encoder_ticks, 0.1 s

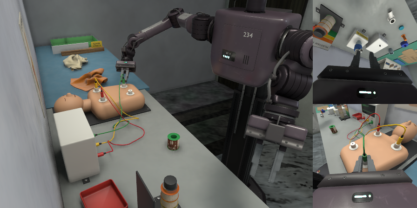R joints 89 118 -116 85 -38 61 -151, 301 -553 926, 64 60 -48, 69 -72 1, 13. L joints 103 64 -90 105 -84 -16 146, 562 339 1060, 48 14 -87, -29 96 0, 27. Torso joints 726. Base. Camera 994 456 1448, -60 -64 -49, -73 68 1
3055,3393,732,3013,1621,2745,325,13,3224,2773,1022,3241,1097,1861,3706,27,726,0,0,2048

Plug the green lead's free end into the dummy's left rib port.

3057,3387,721,3012,1624,2731,327,0,3225,2770,1022,3238,1096,1861,3707,27,725,0,0,2048
